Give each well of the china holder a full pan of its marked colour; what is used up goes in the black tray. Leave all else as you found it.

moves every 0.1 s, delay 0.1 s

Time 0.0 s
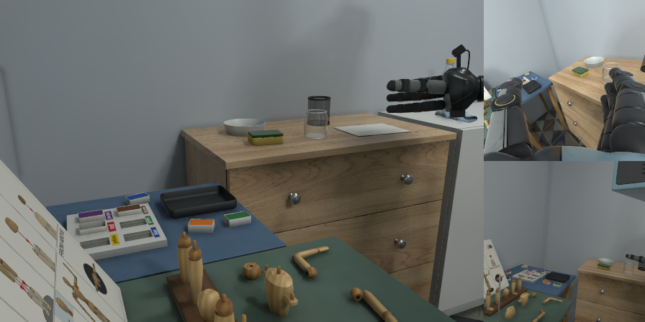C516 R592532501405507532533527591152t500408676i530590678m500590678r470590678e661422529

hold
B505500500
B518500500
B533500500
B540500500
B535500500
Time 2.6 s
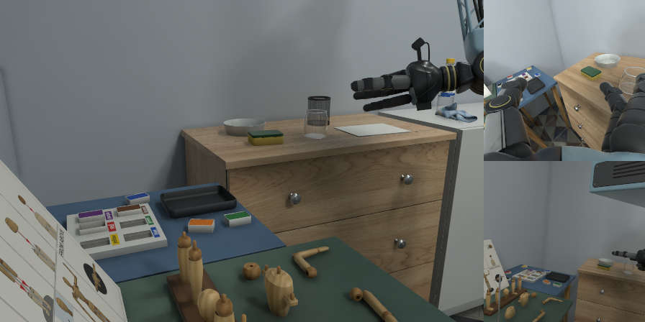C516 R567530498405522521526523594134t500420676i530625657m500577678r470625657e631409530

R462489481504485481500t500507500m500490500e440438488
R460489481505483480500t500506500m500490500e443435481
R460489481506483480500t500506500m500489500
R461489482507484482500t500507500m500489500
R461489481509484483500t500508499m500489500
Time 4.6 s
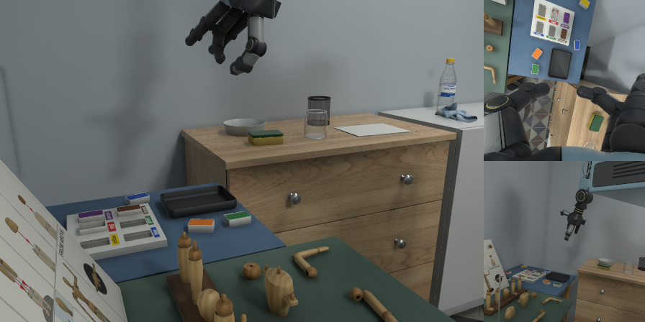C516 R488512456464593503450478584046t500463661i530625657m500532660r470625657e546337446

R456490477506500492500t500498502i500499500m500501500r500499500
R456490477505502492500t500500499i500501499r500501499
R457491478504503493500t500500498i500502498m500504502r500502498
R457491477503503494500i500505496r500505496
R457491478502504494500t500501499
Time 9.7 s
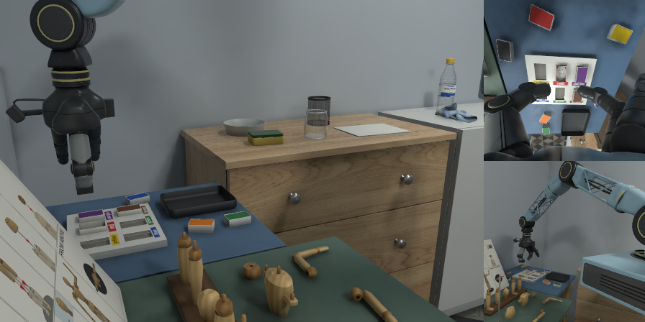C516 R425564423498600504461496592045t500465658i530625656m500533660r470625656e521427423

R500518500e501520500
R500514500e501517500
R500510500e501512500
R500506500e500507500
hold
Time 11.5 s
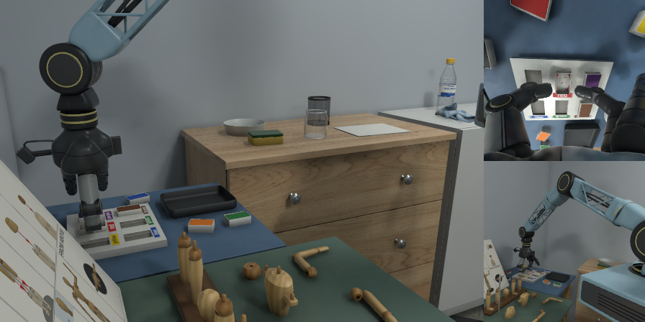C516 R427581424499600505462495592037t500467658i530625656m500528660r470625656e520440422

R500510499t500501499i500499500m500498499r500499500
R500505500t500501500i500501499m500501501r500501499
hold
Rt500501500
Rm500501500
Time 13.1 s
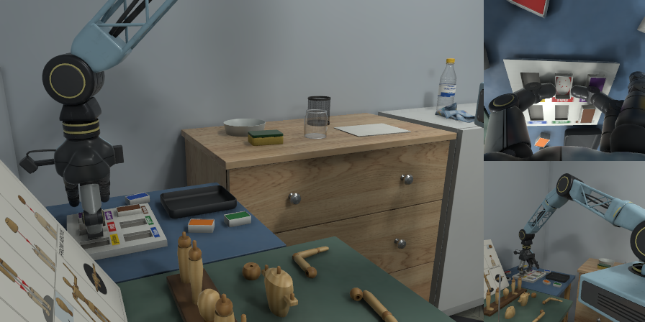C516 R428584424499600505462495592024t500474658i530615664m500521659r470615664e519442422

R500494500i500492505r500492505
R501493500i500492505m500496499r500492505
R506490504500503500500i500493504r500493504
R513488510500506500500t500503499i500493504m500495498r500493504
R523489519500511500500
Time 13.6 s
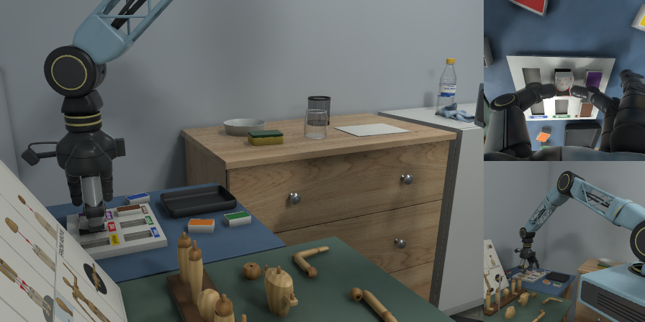C516 R430580425499600505466495594023t500475658i530604672m500521660r470604672e521437422

R531492527500515500500
R538495534500519500500
R542496537500521499500t500503499i500499501m500496499r500499501e517476514
R544498536500522499500t500502499
R544499536500522500500t500502501i500524483m500501502r500524483
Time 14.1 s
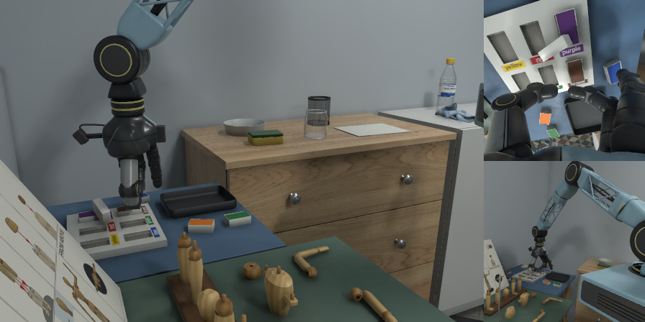C516 R447577440500600505495495600015t500477657i530601674m500516658r470601674e528427426

R544502535500521500500t500500501i500524483r500524483
R541502533500520499500
R525502521500512499500t500501500
R508501507500504499500t500502500i500499500m500497499r500499500
Rt500503500i500500499m500500501r500500499
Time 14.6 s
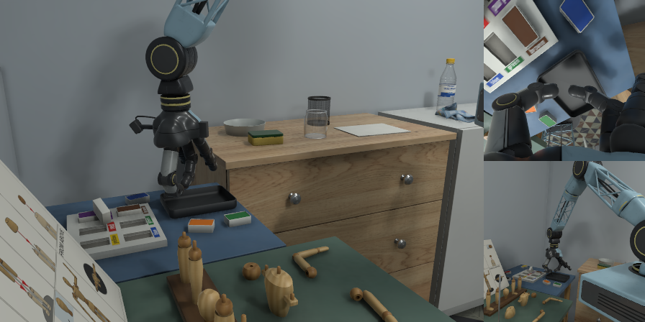C516 R465577455501600504525495597015t500478658i530624657m500517660r470624657e535419432

Ri500501499m500501500r500501499
R500500500500500500500m500501500
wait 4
R500499500
R500494499501497502500
R499489498502494504500
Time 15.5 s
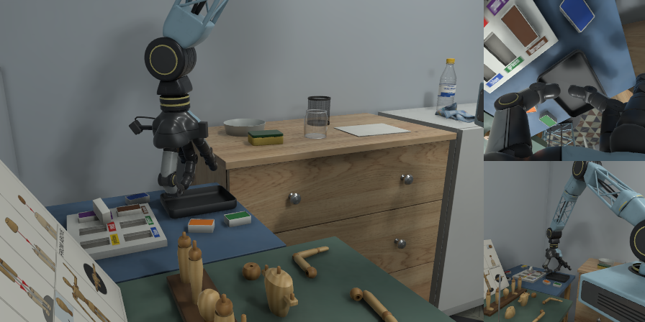C516 R465577455502600505525495597013t500481658i530625657m500517660r470625657e535418431

R495485495503492507500
R491485492504491508500
R490488492503491507500
R492492493502493505500
R496496498
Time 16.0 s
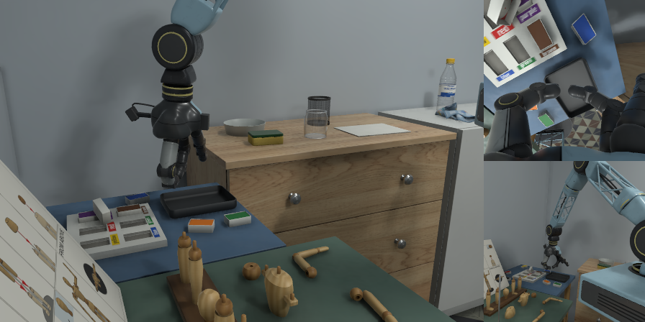C516 R462571452490599509512492599012t500481658i530625657m500517660r470625657e539412428

R499498499
hold
hold
Rt500500501m500501501
Rt500492509m500509508
Rt500470520m500531519
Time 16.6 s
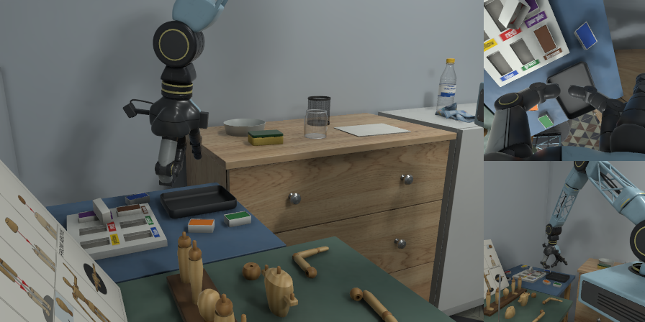C516 R461570451488599509510492599013t500481658i530625657m500517661r470625657e540411427

Rt500443520m500550519
Rt500438509m500557509
R500500500t500457500
hold
Rt500493498m500511498
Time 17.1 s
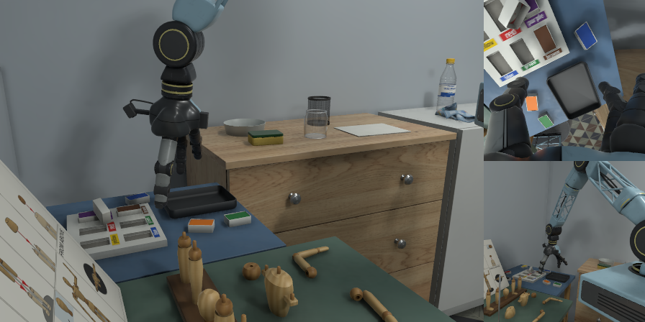C516 R461570451488599509510492599143t500415678i530625657m500582680r470625657e540411427

Rt500496499
Rt500496498m500500499
R499500499501499501500t500501499m500493500
R498499498501497502500t500505499m500490500
R497499497501496503500t500509499m500490499
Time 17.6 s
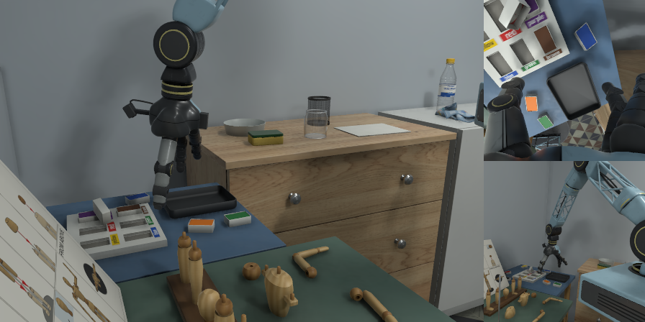C516 R460570451487599510509491599148t500412677i530625657m500583679r470625657e540411427

R497499497501496504500t500510499m500490499
R496499496501495505500t500509499m500490499
R494499495502493506500t500508500m500490500
R493498495502492507500t500507500m500489500
R493499493502491508500t500507500m500489500
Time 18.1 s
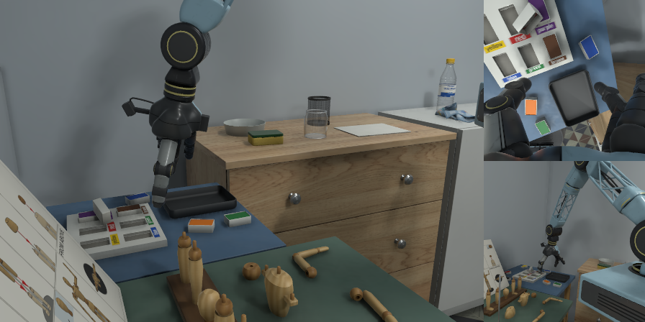C516 R457570449478597511499489599119t500425676i530625657m500567678r470625657e541410426

R492498493501490509500t500508499m500489500
R491499492501489510500t500508499m500489500
R489499493501488510500t500508500m500488501
R489500492501488511500t500509500m500488500
R489500492501488511500t500509500m500495500
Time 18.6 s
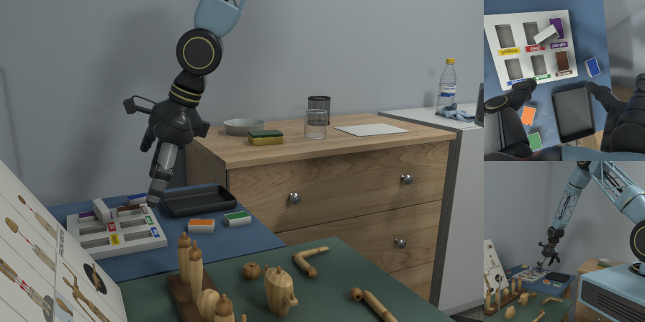C516 R452569445460592507482485597090t500436676i530625657m500550678r470625657e543409429

R490500492500487512500t500510500m500495500
R490500492499487512500t500510500m500497500
R490500493498488512500t500509500
R489501492498488511500t500510500
R489502492498487511500t500502500i500499501m500495499r500499501
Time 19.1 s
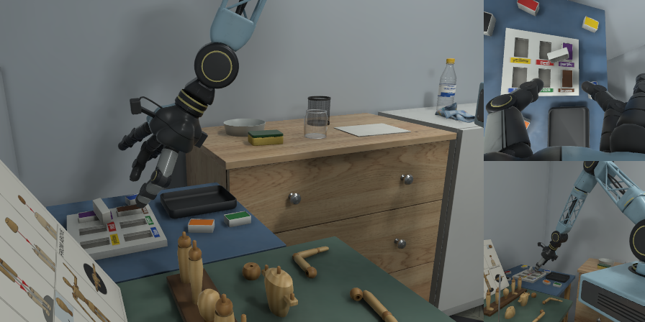C516 R445569440441580495463479590069t500451676i530625657m500543678r470625657e545413444

R489502493498487511500t500501500i500500501m500499500r500500501e503518539
R490502494497488511500t500502500e504520540
R489501493496488511500i500499501m500498500r500499501e505523542
R490502494496488510500t500506499i500496503m500493499r500496503e506526543
R491502495496489509500t500502500i500501499m500501500r500501499e507526541
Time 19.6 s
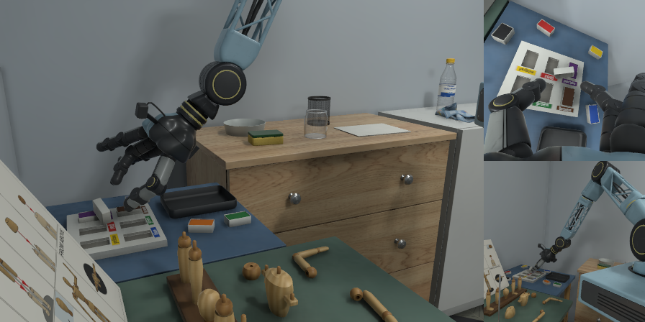C516 R440569436431569479449474582064t500453676i530623658m500541678r470623658e546420459

R492502495496491508500i500504496r500504496e507526537
R493502496497492507500i500503497r500503497e506525533
R494502496497493506500i500505496r500505496
R495502497497494505500i500503497r500503497
R496502498497495504500i500505496r500505496
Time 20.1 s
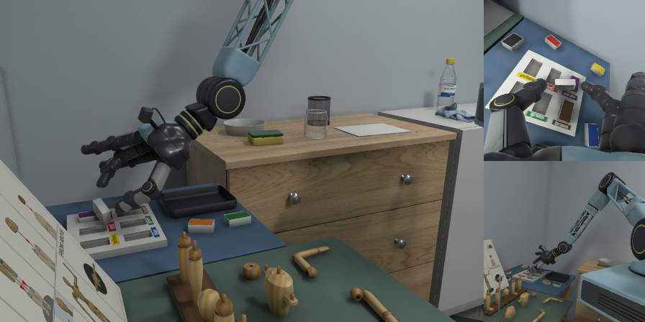C516 R436570433427559466441471575064t500455676i530621660m500542678r470621660e548432476

R497501499498497503500i500504496r500504496
R498500499499498502500i500503497r500503497
hold
R500501500
hold
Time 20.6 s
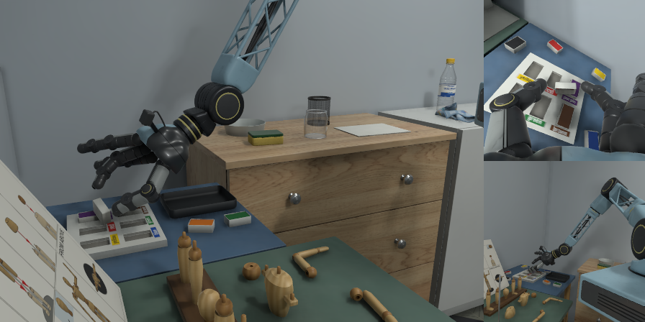C516 R434570433426555461439470573064t500455676i530625657m500542678r470625657e550437481

hold
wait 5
R497503501500500501500t500501500m500499500
R494508501t500504500m500497500
R493513501t500503500i500498502m500496500r500498502
R493514501t500501500i500500501m500499500r500500501
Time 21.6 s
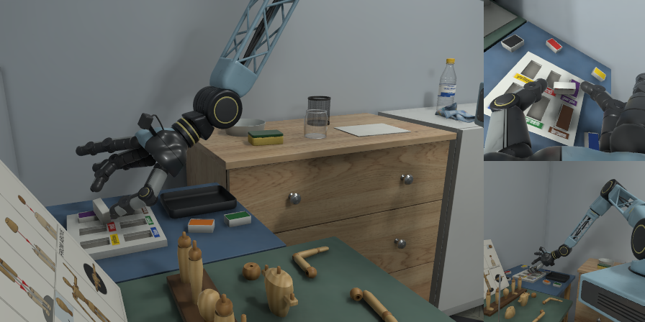C516 R433573433426555461439470573060t500457676i530624657m500540678r470624657e548441482

R494512501t500501500m500499500
R495509501t500504499i500498501m500495499r500498501
Rt500501500i500500499m500499500r500500499
R499501500t500502500i500501499m500497500r500501499
Ri500505496m500502501r500505496
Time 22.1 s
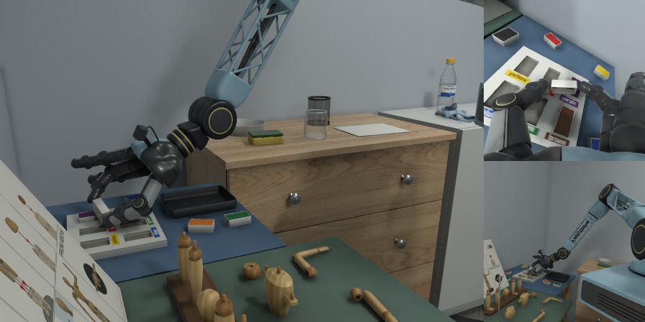C516 R430577433426555461439470573055t500459675i530620661m500537678r470620661e546445483

hold
Rt500501500m500499500
Rt500504500m500494500
Rt500508500m500491500
Rt500510500m500495500
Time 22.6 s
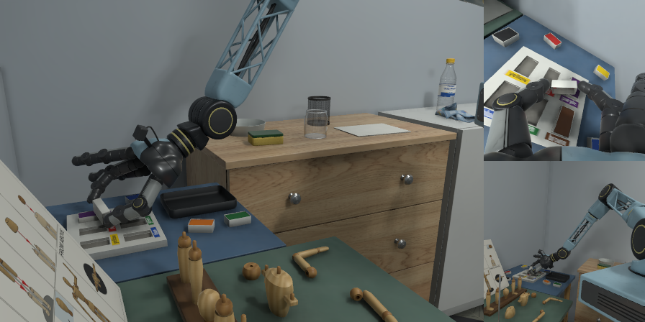C516 R430577433426555461439470573047t500463676i530625657m500533678r470625657e546445482

Rt500505500m500495500
Rt500501500i500499501m500495499r500499501
Rt500501499i500495504m500491497r500495504
R500498500i500493506r500493506
R500496500t500504499i500493506m500491498r500493506
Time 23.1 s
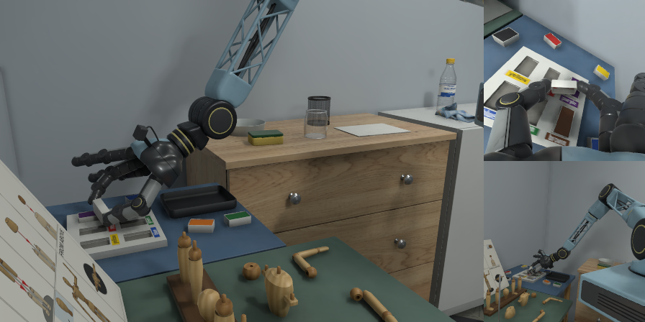C516 R430577433426555461439470573044t500464676i530622660m500532678r470622660e546445482

R501493501t500506499i500492506m500493499r500492506
R503491502501499499500
R508491504502497496500
R512493506504495492500t500505499i500495503r500495503e515490509
R513494509505495491500i500495503r500495503e514488506
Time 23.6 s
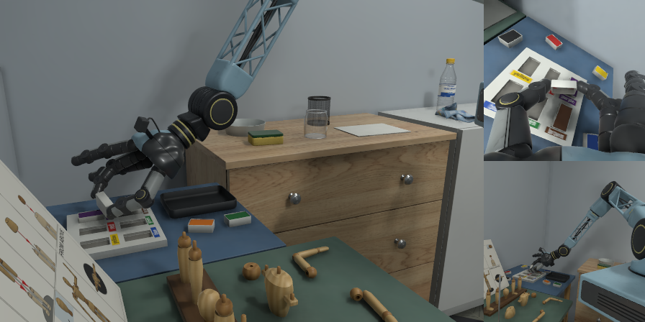C516 R433573434429558460436470571044t500464676i530612667m500531678r470612667e549442484

R512495508505495492500i500495503r500495503e508485497
R512497508504496493500i500496502r500496502e500480485
R512498508505496492500e491473470
R512498506505495492500e485470458
R513497506505495492500e483470451
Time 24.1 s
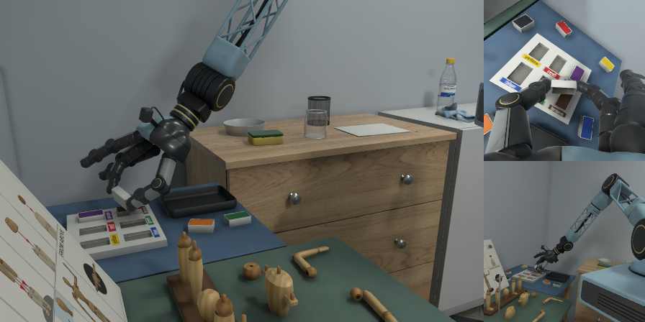C516 R440572439442572461426474562044t500464676i530605671m500531678r470605671e550430475

R517498510507494490500e483471446
R520497512509493488500e484473443
R522497513511491487500e485477442
R524498515513491486500e486481442
R527498516515490485500e486485443
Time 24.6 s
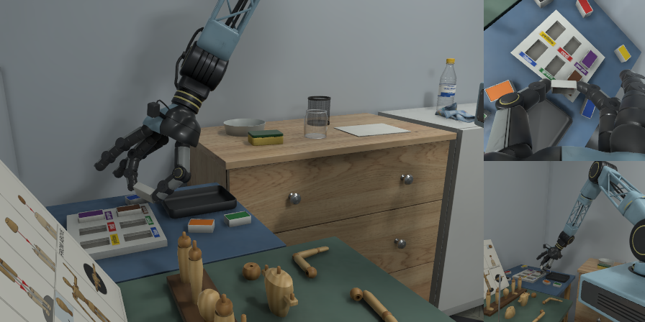C516 R450571445460585466415480550044t500464676i530605670m500531678r470605670e544419454

R528499516517489485500
R529500517518489486500
R529502516518489487500
R528504515517490488500
R524505513516491490500
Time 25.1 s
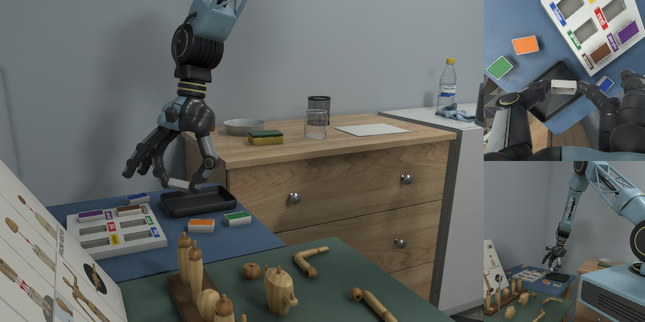C516 R466572455488599490404491526044t500464676i530605670m500531678r470605670e538413424

R519506510513493492500e488507456
R513507506509495495500e489509464
R507506503506497497500e491508474
R504504502e494506482
R502502500502499499500e496504488
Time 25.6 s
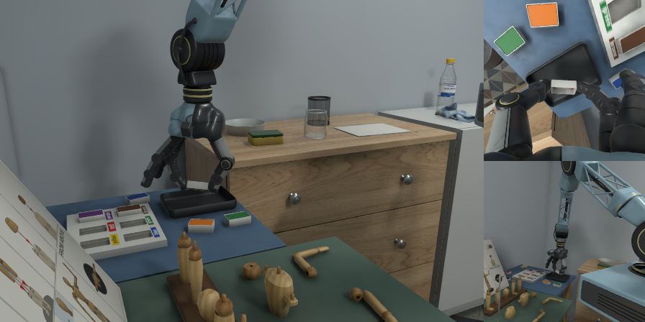C516 R473574459495600503402495518044t500464676i530605670m500531678r470605670e534416411

Re498503493
R500500500
hold
hold
R500504500
R499508501e494507499
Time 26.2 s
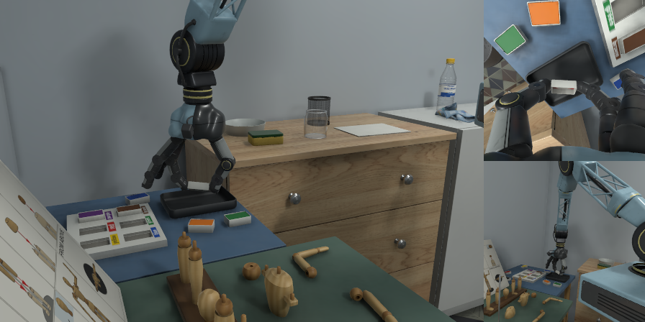C516 R473575459496600504402495517044t500464676i530605670m500531678r470605670e533417408

R499512501499500500500e492510498
R499512501499500501500e493510497
R499511500e494509496
R500508500e495507496
Re497504497
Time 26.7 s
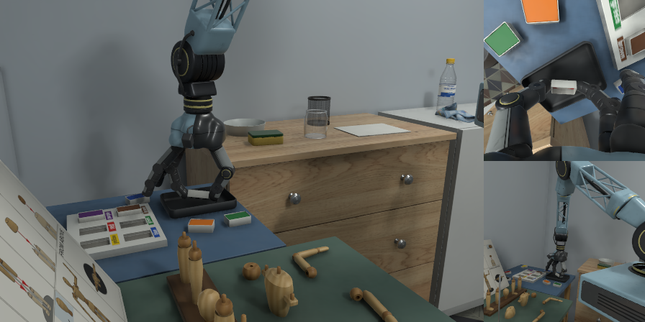C516 R473580459496600503402495517044t500464676i530605670m500531678r470605670e530421407

R500501500
hold
hold
Rt500502499m500496499
Rt500499500m500499500
